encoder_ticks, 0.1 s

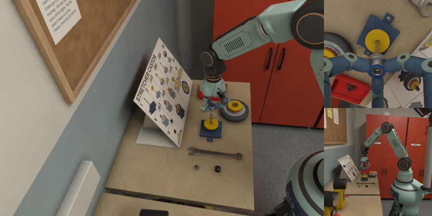R joints 52 22 108 6 47 -36, 282 -369 141, 0 -1 -100, 94 -34 1, 20, tips 0 -19 132, 15 9 132, -15 8 132. Torso joints 308. Base. Camera 499 322 886, -2 -70 -71, -98 14 -11
2645,2294,3278,2113,2578,1636,20,0,-19,132,15,9,132,-15,8,132,308,0,0,2048

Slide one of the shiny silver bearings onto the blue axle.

2643,2297,3282,2113,2572,1637,5,0,-13,128,5,2,125,-5,2,126,308,0,0,2048
